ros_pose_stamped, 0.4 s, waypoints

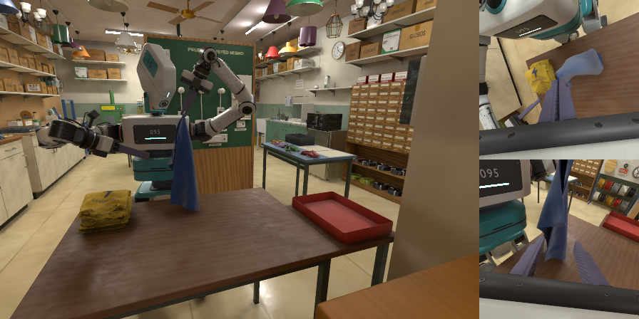R 436 -13 1106, -56 71 -42, 78 63 1, 59. L 310 152 1257, -15 -42 -90, 1 91 -42, 3. Base. Camera 1381 194 1306, -95 18 -24, 19 98 0
right_pose: {position: {x: 0.4365, y: -0.0135, z: 1.1058}, orientation: {x: -0.362, y: -0.762, z: -0.237, w: 0.483}}
right_gripper: {position: 0.0593}
left_pose: {position: {x: 0.3098, y: 0.1516, z: 1.2566}, orientation: {x: -0.021, y: -0.974, z: 0.216, w: 0.070}}
left_gripper: {position: 0.0026}
base: {forward: 0.0000, left: 0.0000, turn_left: 0.000}

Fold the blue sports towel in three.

right_pose: {position: {x: 0.4120, y: 0.0152, z: 1.0988}, orientation: {x: -0.333, y: -0.780, z: -0.212, w: 0.485}}
right_gripper: {position: 0.0623}
left_pose: {position: {x: 0.3097, y: 0.1515, z: 1.2570}, orientation: {x: -0.021, y: -0.974, z: 0.216, w: 0.070}}
left_gripper: {position: 0.0033}
